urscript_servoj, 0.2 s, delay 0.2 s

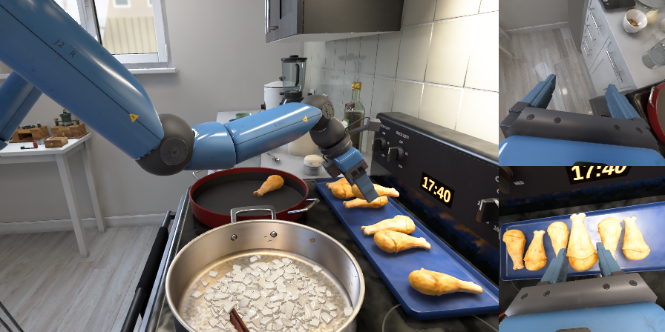R joints 26 33 66 -14 -68 -154, 649 -553 84, 36 -43 -83, -77 -64 0, 54. L joints -5 4 132 -9 -94 -170, 536 213 219, 66 10 -75, 16 -99 0, 94. Torso joints 801. Base. Camera -43 -671 388, 80 49 -34, 52 -86 -3
servoj([0.4590, 0.5679, 1.1500, -0.2482, -1.1786, -2.6916]) # right
rq_move(109) # right
servoj([-0.0841, 0.0675, 2.2953, -0.1600, -1.6489, -2.9726]) # left
rq_move(0) # left
set_torso([0.801])
set_base([0.000, 0.000, 0.0000])

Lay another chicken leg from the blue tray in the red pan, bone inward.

servoj([0.4291, 0.5590, 1.1838, -0.2777, -1.2281, -2.6347]) # right
rq_move(119) # right
servoj([-0.0812, 0.0664, 2.2963, -0.1574, -1.6482, -2.9741]) # left
set_base([0.000, 0.000, 0.0001])
